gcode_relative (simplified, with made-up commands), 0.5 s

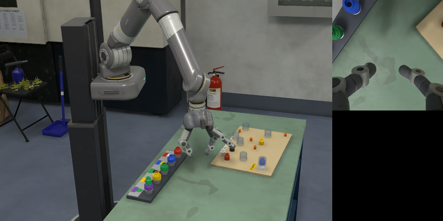R 457 -371 938, 3 1 -100, 92 39 3, 41, tips 0 -33 175, 30 124 158, 0 31 178, -30 125 157. Base. Camera 561 -1900 1718, -14 92 -37, 99 13 -3

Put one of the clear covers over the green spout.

G91 G1 X117.7 Y96.5 Z-2.6 A0.2 B-0.5 C0.2 S41.6
